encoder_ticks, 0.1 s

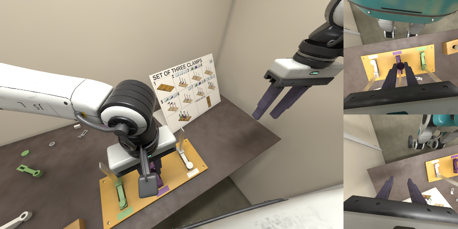R joints 111 80 -85 119 -74 110 -130, 339 -370 1068, 0 0 -100, 15 99 0, 50. L joints 106 15 -96 123 -78 80 -60, 279 12 968, 0 1 -100, -24 97 1, 26. Torso joints 369. Base. Camera 149 -18 1339, 68 -15 -72, -22 -97 0
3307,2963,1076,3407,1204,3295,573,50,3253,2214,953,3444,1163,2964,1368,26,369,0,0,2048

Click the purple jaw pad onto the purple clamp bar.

3305,2965,1075,3408,1202,3291,572,50,3198,2174,881,3436,1067,2906,1409,0,371,0,0,2048
